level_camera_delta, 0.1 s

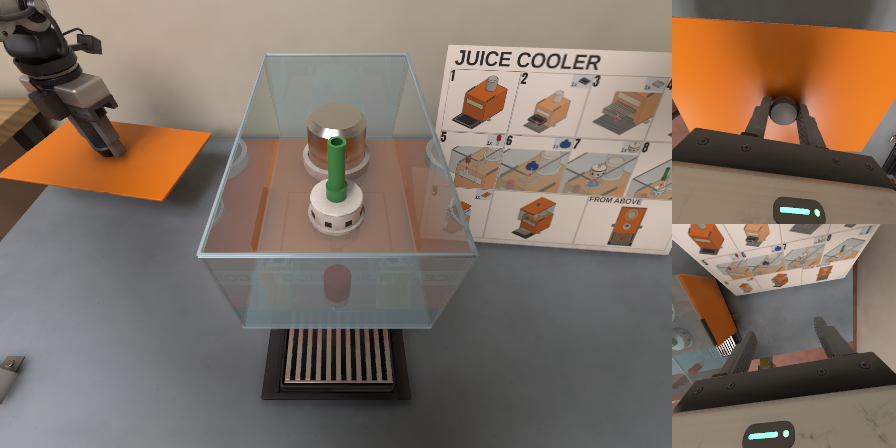R 341 98 253, 0 99 16, 100 0 -1, 80. L -400 331 445, 0 100 0, 94 0 -35, 36. Base. Head 0 51. Camera 445, 0 78 63, 100 0 0

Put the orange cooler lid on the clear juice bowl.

R500500500 L515447487500518500487
